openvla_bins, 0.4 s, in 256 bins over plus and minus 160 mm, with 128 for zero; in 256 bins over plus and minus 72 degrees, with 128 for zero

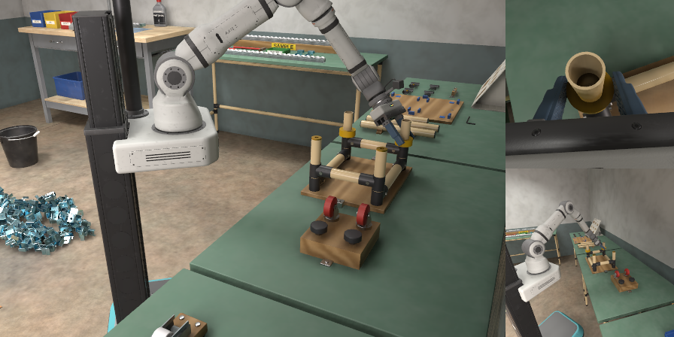R 463 -90 1431, 49 85 -17, -72 28 -64, 51. Base. Camera 614, -2 -91 -40

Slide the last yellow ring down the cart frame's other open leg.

129 126 128 127 128 128 161 128 128 128
